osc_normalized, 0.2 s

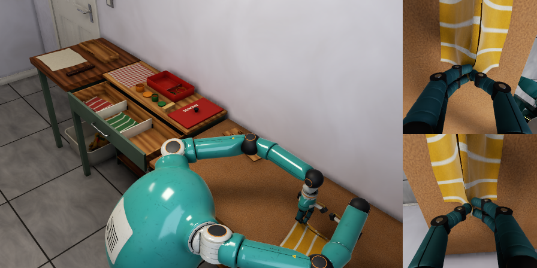R 594 -301 908, 1 1 -100, 93 37 1, 0, tips 0 -5 147, 12 10 148, -12 11 147. L 527 -138 909, 2 -2 -100, -92 -40 -1, 0, tips 0 6 145, 12 -4 145, -12 -7 147. Base. Camera -252 -879 2082, 30 73 -61, 94 -35 5

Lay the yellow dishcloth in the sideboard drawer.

[-0.007, 0.033, 0.245, 0.008, 0.008, -0.029, 1.00, 0.000, 0.000, 0.000, 0.000, 0.000, 0.000, 0.000, 0.000, 0.000, 0.008, 0.036, 0.246, 0.000, 0.003, -0.027, 1.00, 0.000, 0.000, 0.000, 0.000, 0.000, 0.000, 0.000, 0.000, 0.000, 0.000, 0.000, 0.000]
